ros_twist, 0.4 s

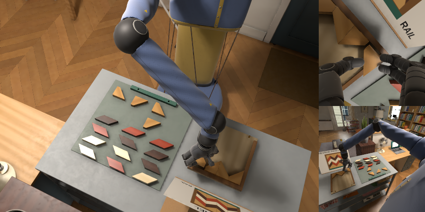R 812 71 66, 0 0 -100, 49 -87 0, 36, tips 0 -30 159, 15 28 160, -15 28 160. Camera 1303 -52 1411, -48 -7 -88, -18 98 2

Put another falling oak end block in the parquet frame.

twist: {linear: {x: 0.006, y: 0.004, z: -0.007}, angular: {x: -0.01, y: -0.01, z: 0.04}}
gripper: {position: 0.021}
thumb: {thumb_x: 0.000, thumb_y: 0.000, thumb_z: 0.000}
index: {index_x: 0.000, index_y: 0.000, index_z: 0.000}
middle: {middle_x: 0.000, middle_y: 0.000, middle_z: 0.000}
